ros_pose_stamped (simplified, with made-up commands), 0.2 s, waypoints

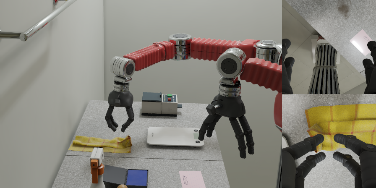R 492 -564 948, 4 -2 -100, 67 -74 4, 16, tips 18 -16 146, 18 16 146, -18 15 146, -18 -15 146. L 549 -26 1089, 0 0 -100, 0 -100 0, 126, tips 18 74 147, 18 -74 147, -18 -74 147, -18 74 147. Camera 1556 706 1656, -64 -69 -33, -74 67 2
right_pose: {position: {x: 0.4919, y: -0.5638, z: 0.9485}, orientation: {x: 0.932, y: 0.362, z: 0.014, w: 0.017}}
right_gripper: {position: 0.0159}
right_thumb: {thumb_x: 0.0184, thumb_y: -0.0157, thumb_z: 0.1458}
right_index: {index_x: 0.0184, index_y: 0.0162, index_z: 0.1459}
right_middle: {middle_x: -0.0184, middle_y: 0.0147, middle_z: 0.1458}
right_ring: {ring_x: -0.0184, ring_y: -0.0146, ring_z: 0.1457}
left_pose: {position: {x: 0.5488, y: -0.0262, z: 1.0892}, orientation: {x: -1.000, y: -0.001, z: 0.001, w: 0.000}}
left_gripper: {position: 0.1261}
left_thumb: {thumb_x: 0.0184, thumb_y: 0.0740, thumb_z: 0.1466}
left_index: {index_x: 0.0184, index_y: -0.0741, index_z: 0.1465}
left_middle: {middle_x: -0.0184, middle_y: -0.0741, middle_z: 0.1465}
left_ring: {ring_x: -0.0184, ring_y: 0.0741, ring_z: 0.1465}

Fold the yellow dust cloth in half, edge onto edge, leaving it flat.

right_pose: {position: {x: 0.4850, y: -0.5663, z: 0.9480}, orientation: {x: 0.902, y: 0.430, z: 0.020, w: 0.029}}
right_gripper: {position: 0.0183}
right_thumb: {thumb_x: 0.0184, thumb_y: -0.0173, thumb_z: 0.1465}
right_index: {index_x: 0.0184, index_y: 0.0171, index_z: 0.1467}
right_middle: {middle_x: -0.0184, middle_y: 0.0171, middle_z: 0.1464}
right_ring: {ring_x: -0.0184, ring_y: -0.0169, ring_z: 0.1463}
left_pose: {position: {x: 0.5489, y: -0.0260, z: 1.0892}, orientation: {x: -1.000, y: 0.000, z: 0.001, w: 0.000}}
